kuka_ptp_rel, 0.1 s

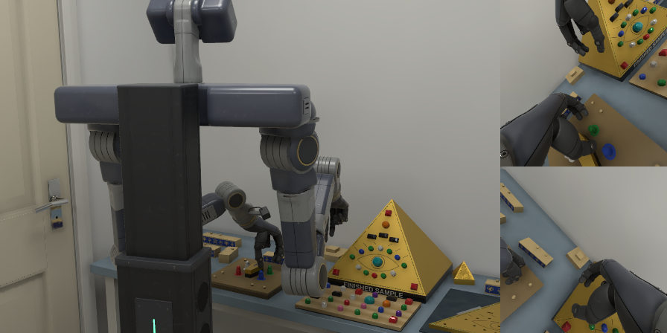R joints 30 11 -24 120 7 -93 -2, 442 -227 931, 0 0 -100, 100 0 0, 40, tips 15 19 125, 23 74 125, 7 74 125, -10 40 66, -21 39 60. L joints -16 10 -30 103 -5 -74 19, 392 -73 858, 1 -5 -100, -87 49 -3, 46, tips 15 -15 125, 24 -76 126, 6 -76 125, -10 -40 66, -22 -39 59. Torso joints 608. Base. Camera -1164 -520 1423, 94 30 -18, 30 -95 -2

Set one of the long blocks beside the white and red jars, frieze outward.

R: GRIP(39.9)
L: PTP_REL {A1 1.12, A2 0.34, A3 0.78, A4 0.41, A5 1.23, A6 -0.48, A7 -1.81}
L: GRIP(43.7)
